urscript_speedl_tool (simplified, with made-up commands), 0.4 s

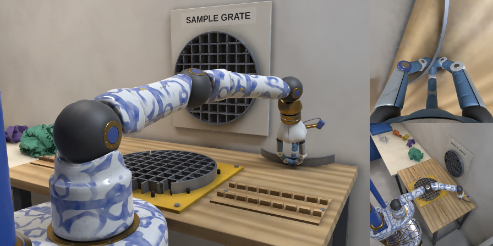R 340 334 1124, 16 94 31, -45 35 -82, 1, tips 0 -10 146, 6 6 144, -5 6 144. Base. Camera 354, 0 18 98, 100 2 0

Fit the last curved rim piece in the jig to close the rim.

speedl(in_tool([0.000, -0.025, -0.067, 0.00, 0.00, 0.00]), a=5)
rq_move(243)
set_thumb([0.000, 0.000, 0.000])
set_index([0.000, 0.000, 0.000])
set_middle([0.000, 0.000, 0.000])
set_base([0.000, 0.000, 0.000])
